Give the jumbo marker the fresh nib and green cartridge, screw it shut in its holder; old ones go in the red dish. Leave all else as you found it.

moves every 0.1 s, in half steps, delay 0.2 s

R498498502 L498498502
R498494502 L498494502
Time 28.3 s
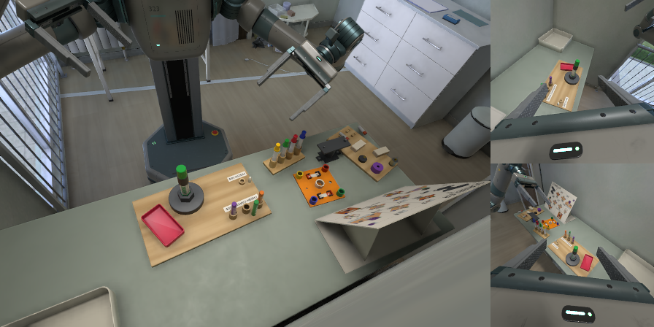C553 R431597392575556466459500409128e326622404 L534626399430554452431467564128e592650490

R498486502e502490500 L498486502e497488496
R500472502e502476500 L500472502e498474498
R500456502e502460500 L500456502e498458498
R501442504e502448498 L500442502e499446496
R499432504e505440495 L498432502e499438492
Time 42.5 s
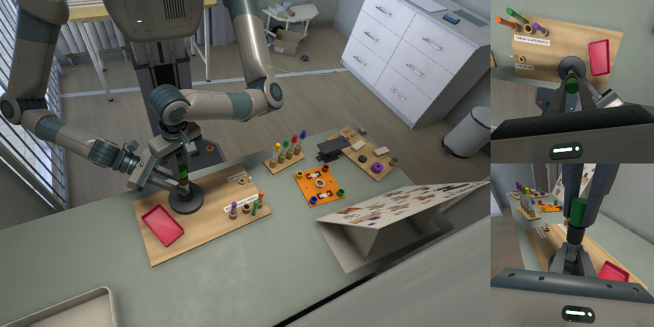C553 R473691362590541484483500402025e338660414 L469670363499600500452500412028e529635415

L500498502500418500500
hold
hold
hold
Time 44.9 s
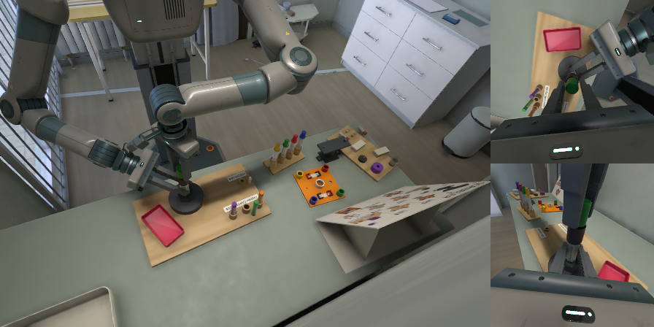C553 R473691362590541484483500402025e338660414 L469670363500600500437500578039e543599404

L502496502500650500500
L502498502500650500500
L500496502500650500500
L501498504500644500500
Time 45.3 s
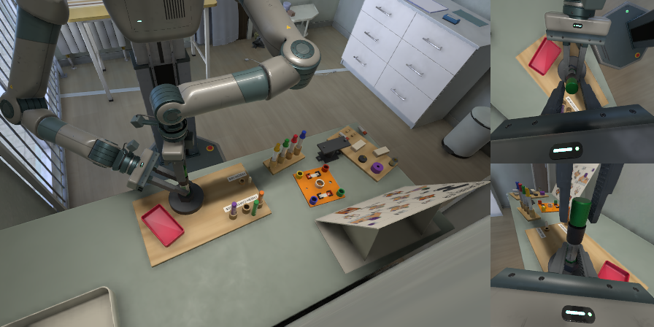C553 R473691362590541484483500402025e338660414 L469670363501600500515500599039e544594403

L500498502500606500500
L500498502500562500500
L500498502
L500498502500508500461
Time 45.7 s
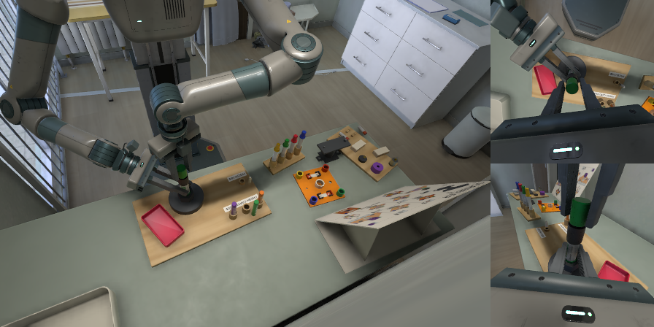C553 R473691362590541484483500402025e338660414 L469670363501600500577500564039e544591402

hold
L503498504500500500500
hold
L503498504500494500500
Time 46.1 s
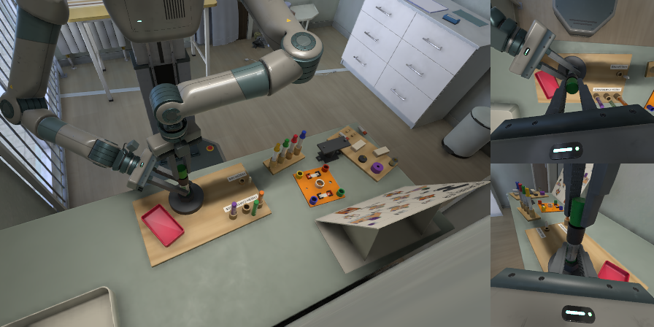C553 R473691362590541484482500402025e338660414 L469670363501600500581500559028e544591402

L500498502500462500500
L500498502500420500500
L500498502500386500500
L501498504500370500500
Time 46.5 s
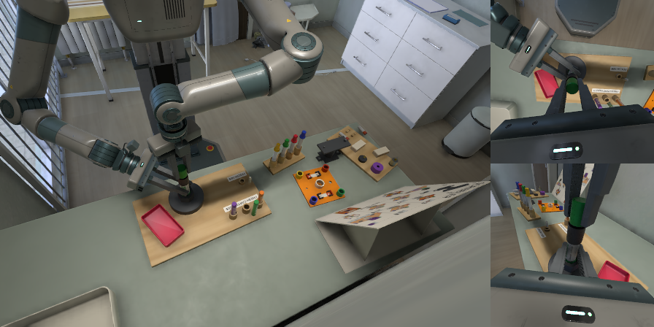C553 R473691362590541484483500402025e338660414 L469670363501600500570500572028e544592402

L501498504500364500500
L501498504500362500500
L501498504500362500500
L501498504500362500500
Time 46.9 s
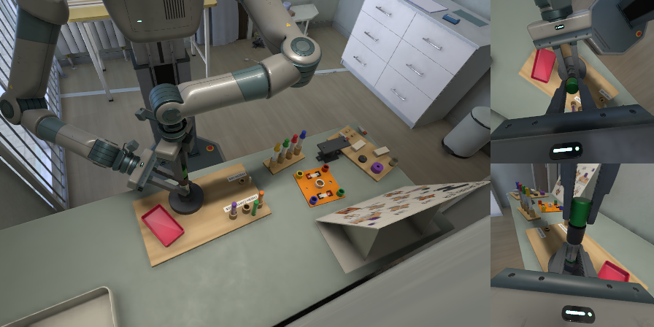C553 R473691362590541484483500402025e338660414 L469670363501600501504499600028e543595403

L500498502500364500500
L500498502500364500500
L500498502500364500500
L501498504498362500500
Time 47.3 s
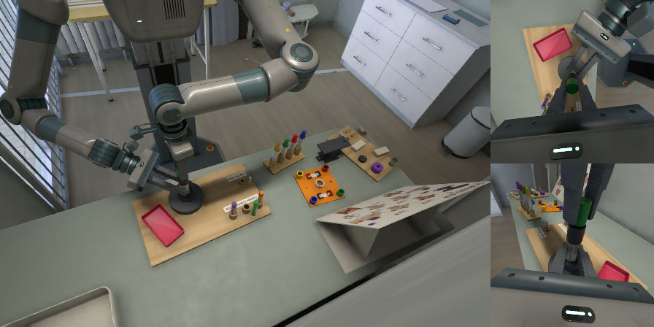C553 R473691362590541484483500402025e338660414 L469670363500600501434499575028e543600404

L501498504498362500500
L501498504498362500500
L500498502500362500500
L500498502500362500500
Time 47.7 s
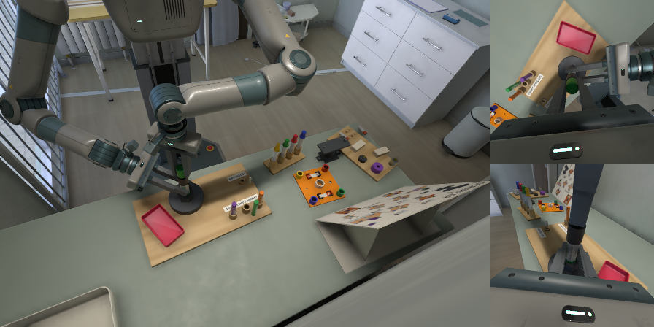C553 R473691362590541484483500402025e338660414 L469670363500600500400500508028e543605405

L500498502500362500500
L500498502498364500500
L501498504498364500500
L500498502498364500500
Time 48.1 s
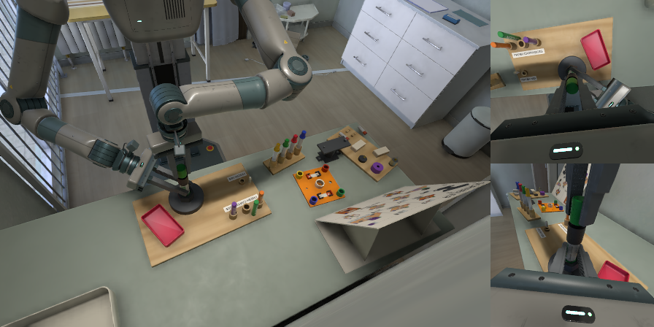C553 R473691362590541484483500402025e338660414 L469670363500600501422500437028e541610407

L500498502500362500500
L500498502500366500500
L502494502500400500500
L503490504
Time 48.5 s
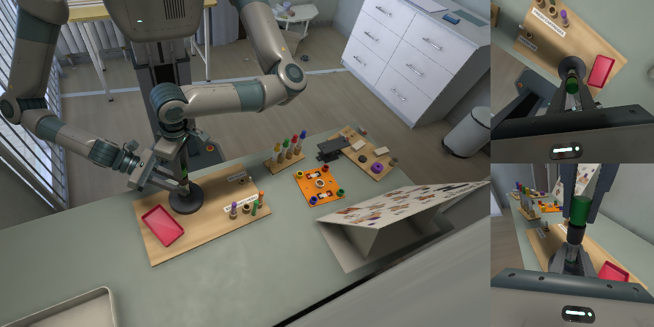C553 R473691362590540484483500402025e337660414 L469670363500600500487500401028e539617409

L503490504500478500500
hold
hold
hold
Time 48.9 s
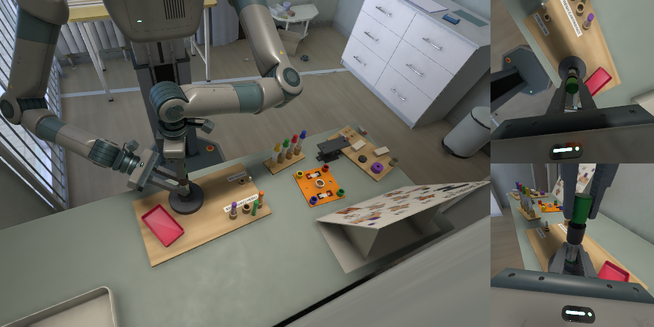C553 R473691362590541484483500402025e338660414 L469669363500600500512500401028e538619410

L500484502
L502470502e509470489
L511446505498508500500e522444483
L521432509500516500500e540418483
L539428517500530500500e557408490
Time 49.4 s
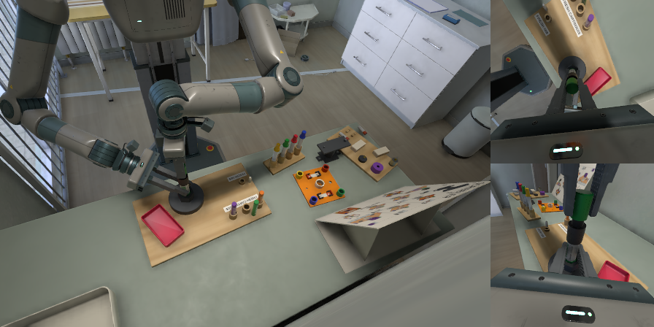C553 R473691362590541484483500402025e338660414 L469666363500600500512500401028e539615408

L556438525500540500500e571406503
L573458531500546500500e581420519
L583478535500548500500e585442535
L585496535502550500500
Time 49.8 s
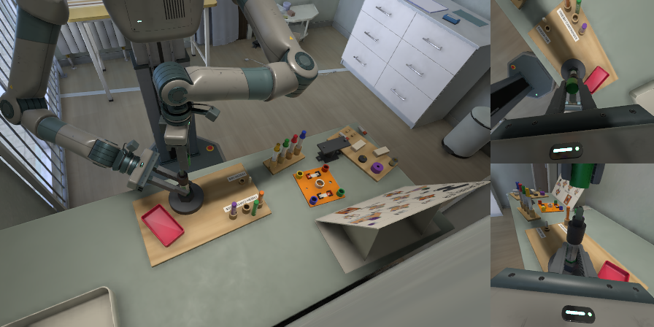C553 R473691362590541484483500402025e338660414 L477655366500600499492499400028e550601408

L579512534502552500500
L564536526502552500500
L545560518500552500500
L528580512500550500500
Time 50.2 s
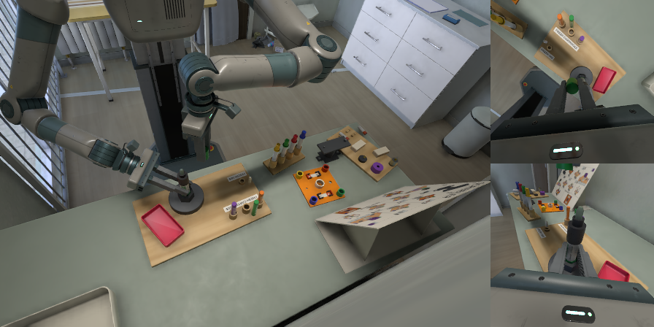C553 R473691362590541484483500402025e338660414 L489655370500600500468500405028e562597415

L517592508500550500500
L513598508500550500500
L511598507498552500500
L509598507498552500500e497554523
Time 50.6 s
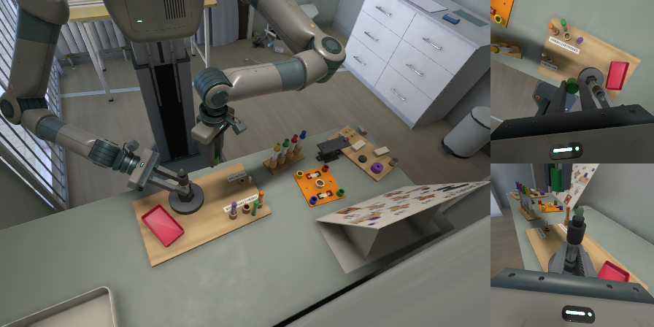C553 R473691362590541484482500402025e338660414 L493668372500600500442500418028e564603419

L509598507498552500500
L509600507500552500500
L511600507500550500500
L509596505498548500500
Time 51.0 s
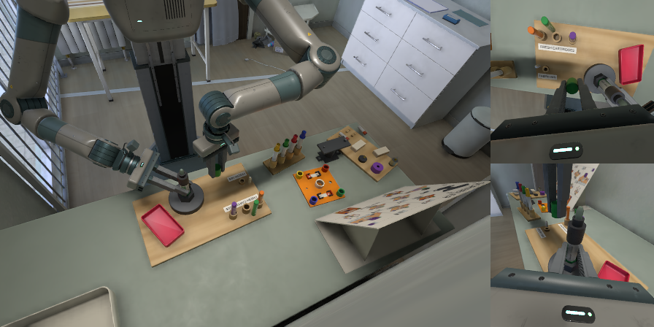C553 R473691362590541484483500402025e338660414 L495686373500600500419500441028e564611422

L509592507498544500500
L507580505498536500500
L504568503498524500500
L502548502
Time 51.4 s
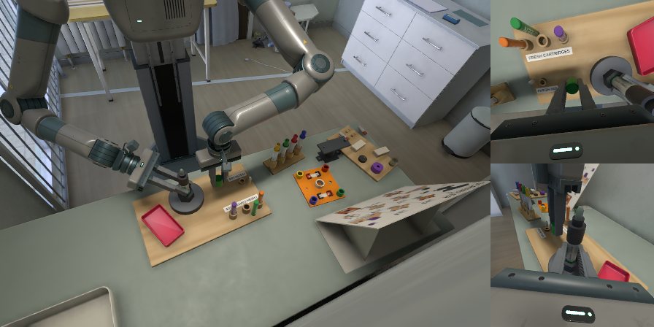C553 R473691362590541484483500402025e338660414 L496700373500600500408500461028e562617425

L500534502500506500516
hold
hold
hold
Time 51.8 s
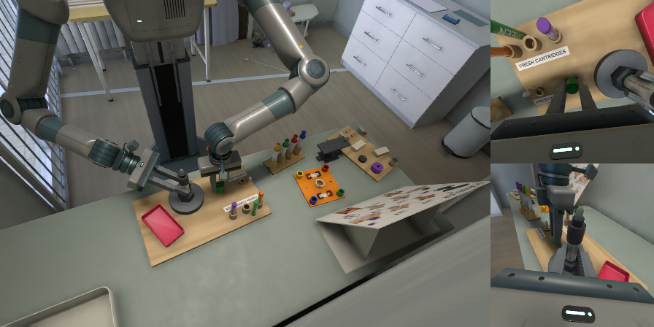C553 R473691362590541484483500402025e338660414 L497708373500600500405500469044e561620425

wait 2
L502486502
L500472502
L500446500498502500500
L496424501496506501486
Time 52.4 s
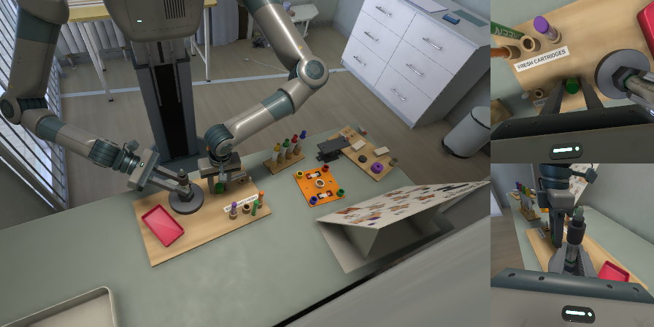C553 R473691362590541484483500402025e338660414 L497708373500600500405500469044e561620425

L492404497490512503500
L483396494485520506500e529444494
L479390491481528507500
L474390489477536507500
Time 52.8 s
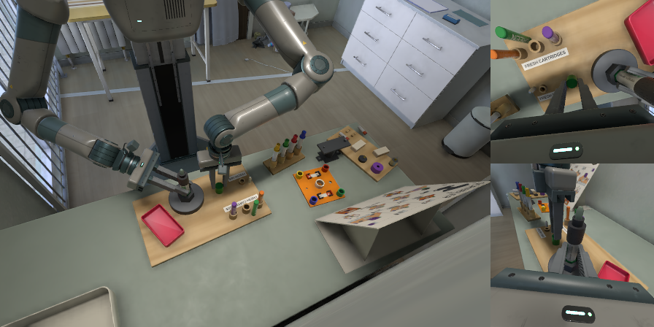C553 R473691362590541484483500402025e338660414 L496696373499600497404498473030e565613425

L472388488474538505500
L472388488473538506500
L472388488472538504500
L468392488472538504500
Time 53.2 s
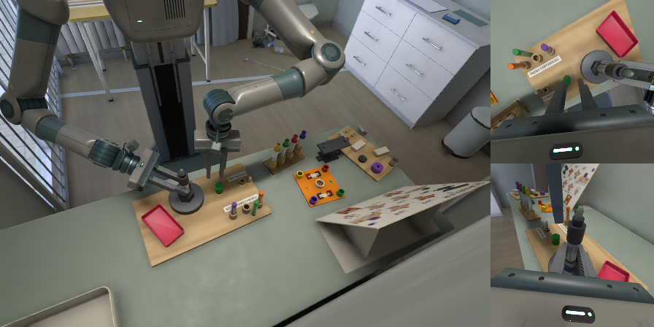C553 R473691362590541484483500402025e338660414 L492677370493598483400492495030e569604424

L459404483470538502500
L449422481470536500500e498462484
L430454475469536498500
L417484471469534498500
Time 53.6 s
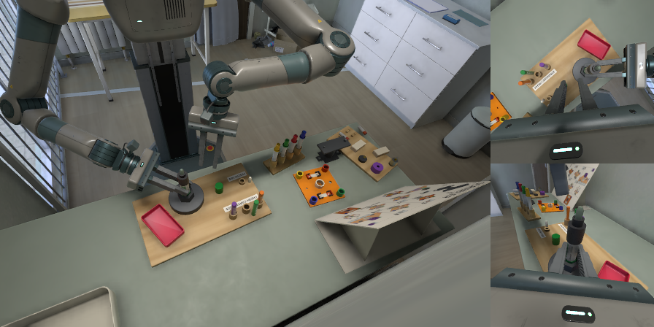C553 R473691362590541484483500402025e338660414 L486661368487594469402492517030e571597424

L416514473473532498500
L426532476475526497500
L447538483482518498500
L469540492
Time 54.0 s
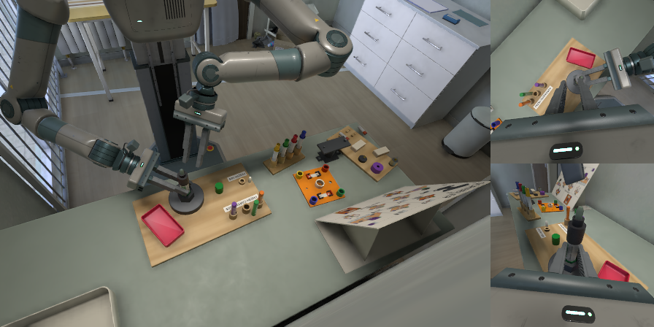C553 R473691362590541484482500402025e338660414 L473661363482589458407497535030e565599418

L486534498494506501500
L496524503
L500514502
L500506502500500500500
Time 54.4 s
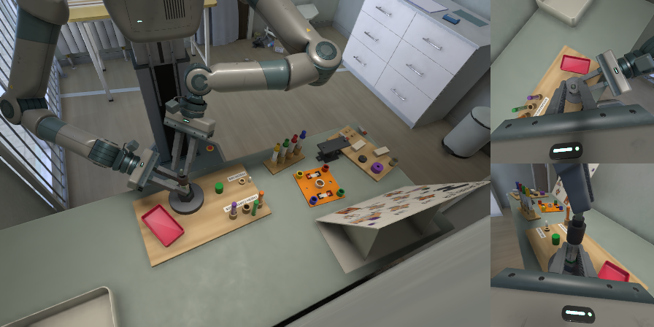C553 R473691362590541484483500402025e338660414 L469667361480587455408500540030e563605418

hold
L500500502500500500470
hold
hold
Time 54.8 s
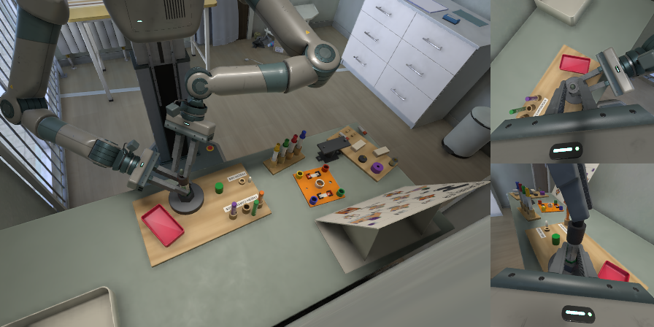C553 R473691362590541484483500402025e338660414 L469668361480587455408500540030e562605419

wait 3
L500496502
R500500502 L500492502
R500502502 L500486502
L501482504e499484494
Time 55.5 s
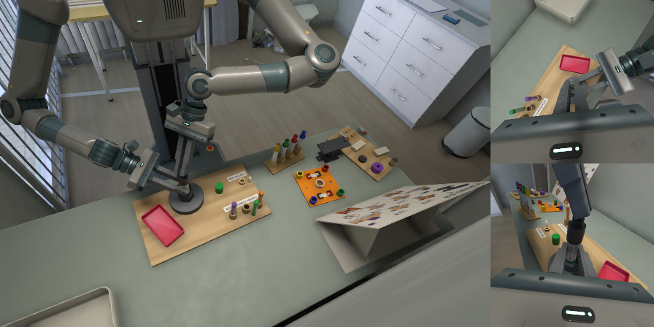C553 R473691362590541484483500402025e338660414 L469668361480587455408500540009e563605419

L501474504
R500504502 L501470504
R500504502 L500466502
R500502502 L502466502
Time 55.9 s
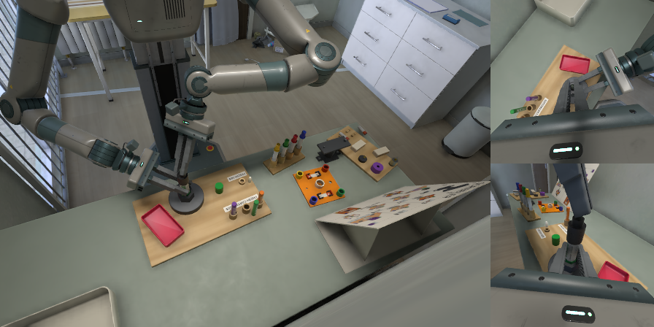C553 R473691362590540484483500402025e338660414 L469666361480587455408500540009e563603418

L503472504
L503480504
hold
hold
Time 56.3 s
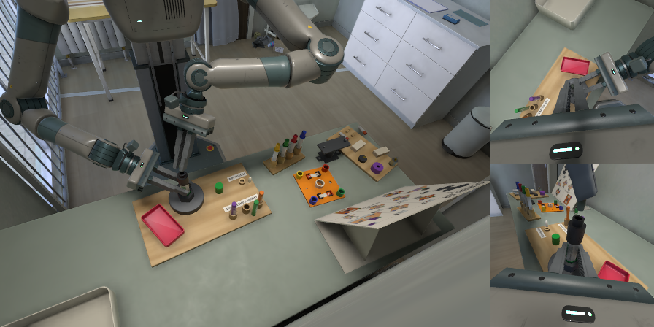C553 R473691362590541484483500402025e338660414 L469661361480587455408500540009e563601417

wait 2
L498498498500504500500
L495500491502508498500
L489502475503518496500
L483504462505528495500
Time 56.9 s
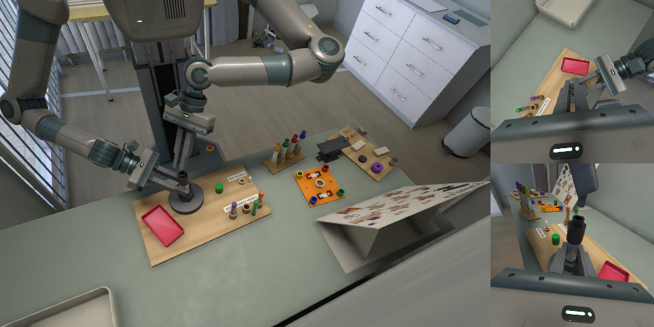C553 R473691362590541484483500402025e338660414 L469660361479587455409500541009e563600417

L477504451505538495500
L474504443505542495500e474464469
L474506443505546495500
L474508443504546497500
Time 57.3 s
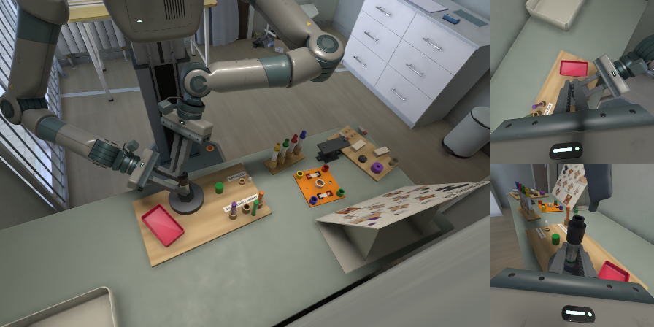C553 R473691362590541484482500402025e338660414 L466661355476589461416501555009e560596413

L477520453504548497500
L481532462502548500500
L486548474500548500500
L487560482500548502500
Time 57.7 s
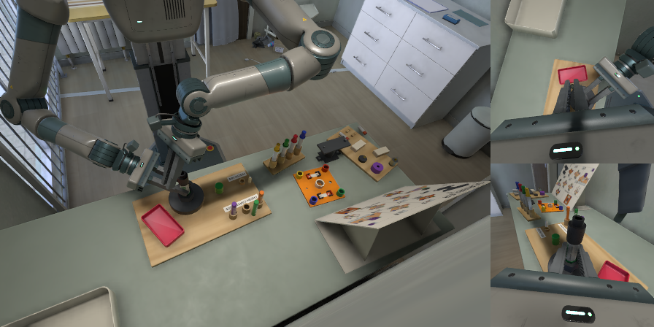C553 R473691362590541484483500402025e338660414 L462664346469591471433500575009e554593408

L490566487500548502500
L490570489500550502500
L490570489499550504500
L490570489499550504500
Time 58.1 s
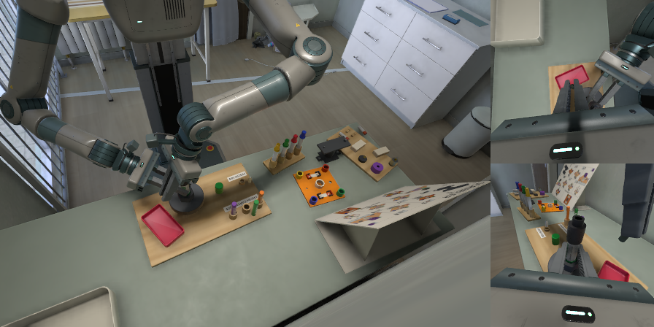C553 R473691362590541484482500402025e338660414 L460673342462591482456499590009e550599407

L490570487497548506500
L490570487497548506500
L490566487497546508500
L492560489497542508500
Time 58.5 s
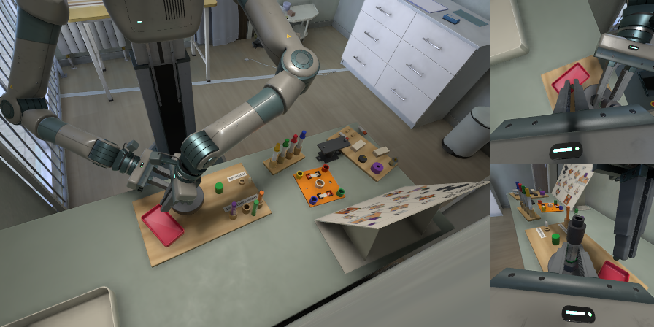C553 R473691362590541484482500402025e338660414 L458686339455589495485498599009e542607406

L493548495497534506500
L496532497497524504500
L498516500
L500506502
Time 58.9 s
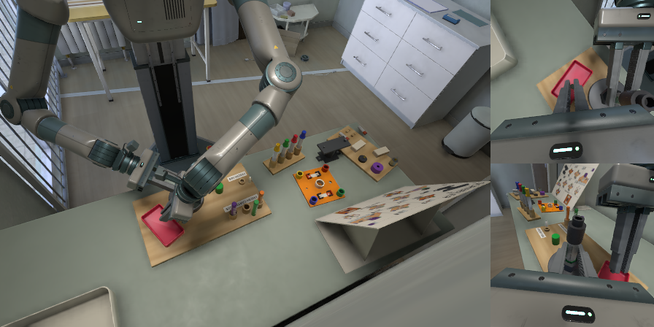C553 R473691362590541484483500402025e338660414 L456695338451587503504499600009e534614405

hold
hold
hold
hold
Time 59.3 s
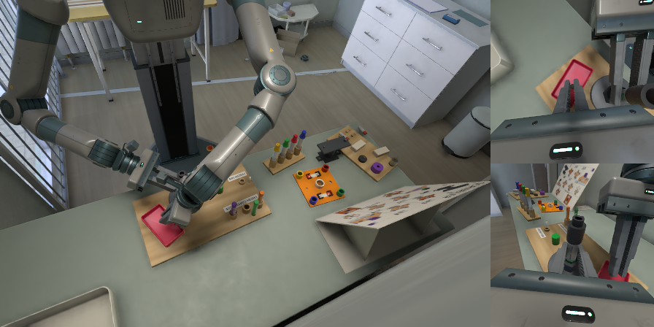C553 R473691362590541484483500402025e338660414 L456696337451587504508500600009e533615405

L500502502
L502508502
L502516502
L502524500
L502530500498502500500
L502532500
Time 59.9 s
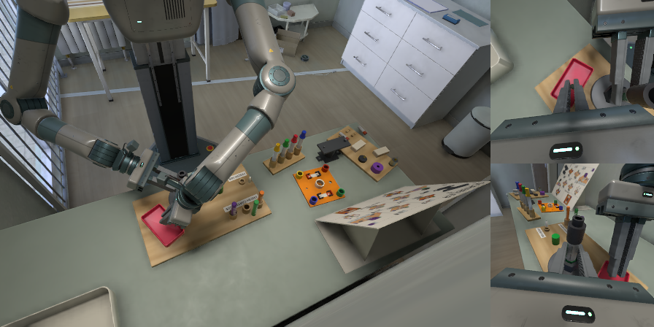C553 R473691362590541484483500402025e338660414 L456698337451587504508500600009e532616405

L502528502
L502520502500500500510
hold
hold
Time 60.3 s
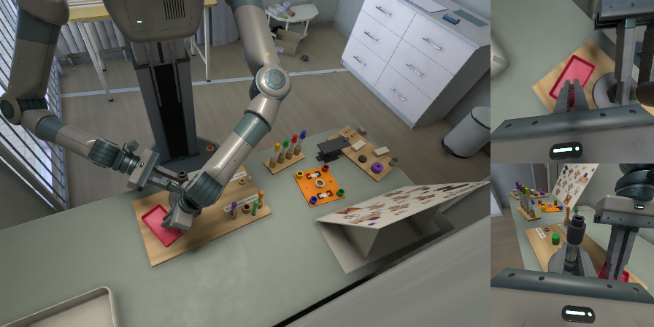C553 R473691362590541484483500402025e338660414 L457703337451587504509500600009e529619405

hold
L500498502
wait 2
L501486504
L503472506500500500511
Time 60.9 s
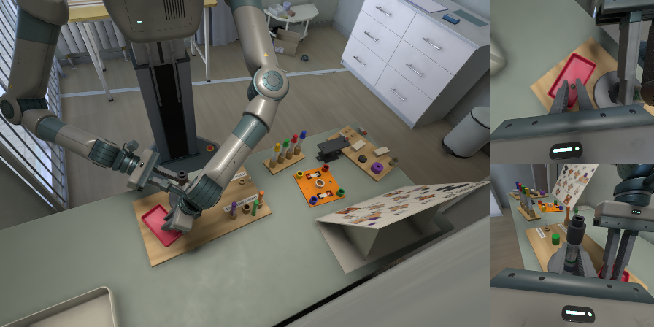C553 R473691362590541484483500402025e338660414 L457704337451587504509500600019e528619405

L512446511502496498500
L524426517501490496500
L542410531505480493500
L560402542507474491500
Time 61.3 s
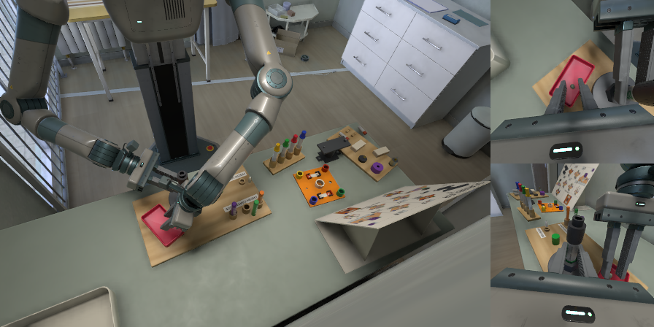C553 R473691362590541484483500402025e338660414 L458698338452587504507499600030e533615405

L569400551509468489500e606422526
L576400554508466487500e600416527
L576402556508464487500
L580408558508464487500
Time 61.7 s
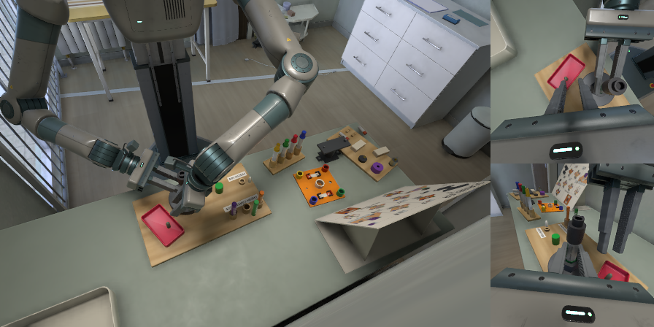C553 R473691362590541484483500402025e338660414 L470681345458591498488496599030e550603409

L585422563509464489500
L594440568507462489500
L601464575507462489500
L607486578505462489500
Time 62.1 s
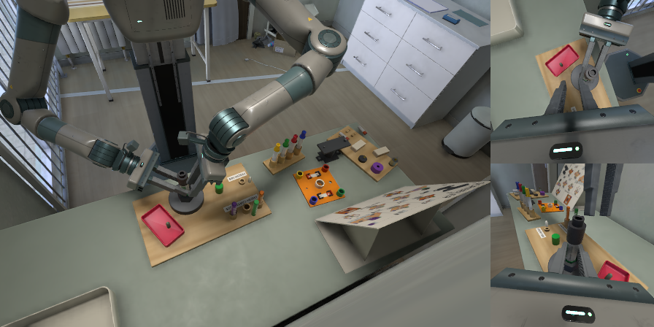C553 R473691362590541484483500402025e338660414 L481670354464593494470494595030e565592416

L607510576505462489500
L603532573505462489500e569498579
L594558568505462489500e554510569
L587578563503462490500
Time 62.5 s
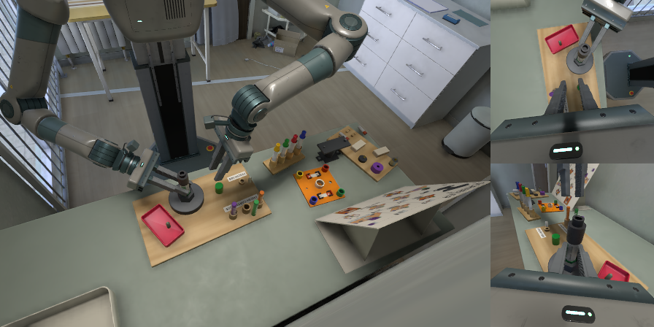C553 R473691362590541484483500402025e338660414 L500671367472595489447495585030e579588429

L583592560501462490500
L578596556501462492500
L576594554499462492500
L569586549499464492500
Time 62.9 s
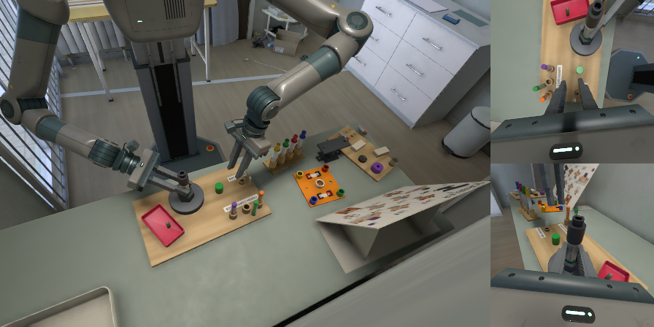C553 R473691362590541484483500402025e338660414 L512683375479597485432497574030e586593441

L556570541499472494500
L538548529499480496500
L521526517
L509510509
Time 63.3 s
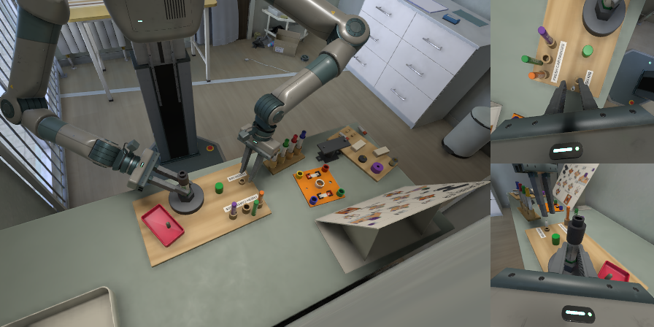C553 R473691362590541484482500402025e338660414 L522696382485597481420499560030e589600450

hold
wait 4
L496498501
hold
hold
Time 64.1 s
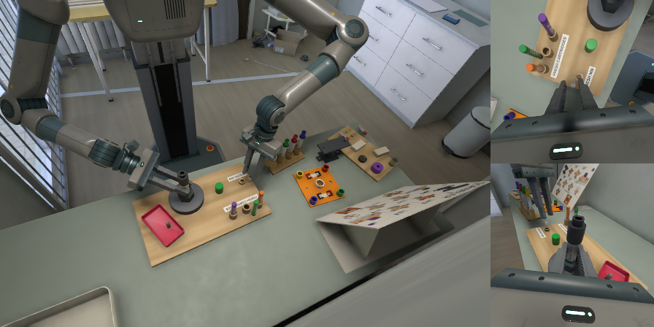C553 R473691362590541484483500402025e338660414 L523697383486597481419500559030e589601451

hold
hold
L500504502
L501510504
L503522506
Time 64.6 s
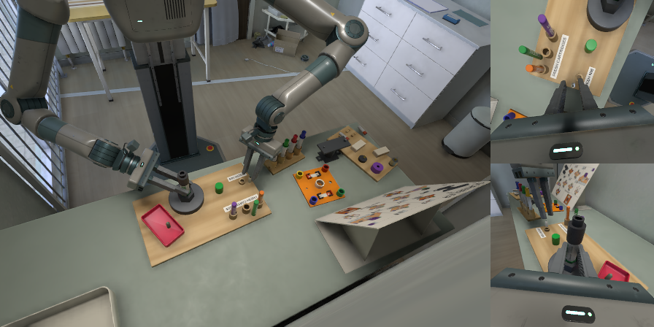C553 R473691362590541484483500402025e338660414 L523697382486597481419500559030e589601451

L503530508
L503536508
L503534506e494514497
L501528504
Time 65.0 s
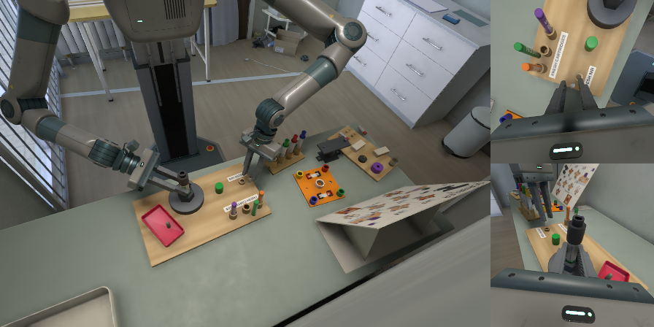C553 R473691362590541484482500402025e338660414 L524702383486597481419500559030e589604451

L500520502
hold
hold
hold
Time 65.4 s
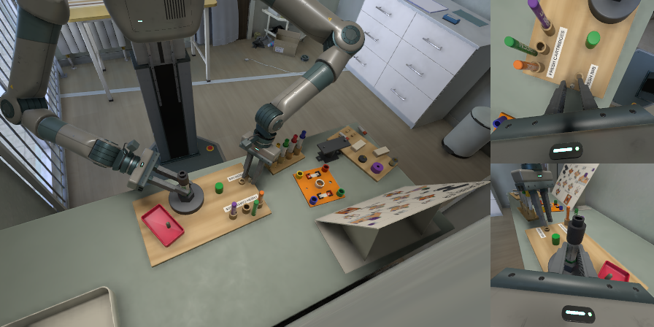C553 R473691362590541484483500402025e338660414 L524706383486597481419500559030e588605451

L498498502500502500476
hold
hold
hold
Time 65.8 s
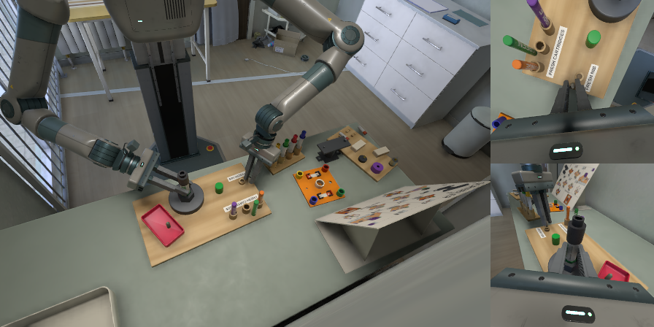C553 R473691362590541484482500402025e338660414 L524706384486597481420500560010e588605451

hold
L500498500500500498496
hold
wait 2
L498486502
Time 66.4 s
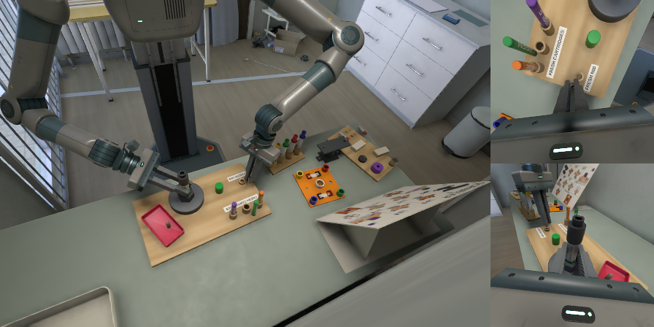C553 R473691362590541484483500402025e338660414 L524706383487597481420500560010e588605450

L496470503
L490442497498498500500
L479416495500496500500
L466394488500492502500e503452477
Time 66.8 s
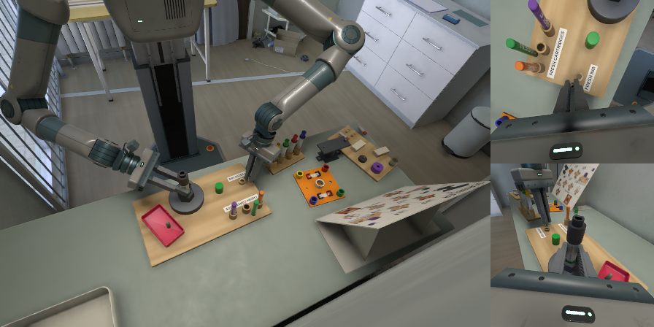C553 R473691362590541484482500402025e338660414 L523701383487597481420501560010e588604451

L455380484500490500500e497444464
L449374481500490500500e492440455
L445372481502490500500
L445370481502490500500
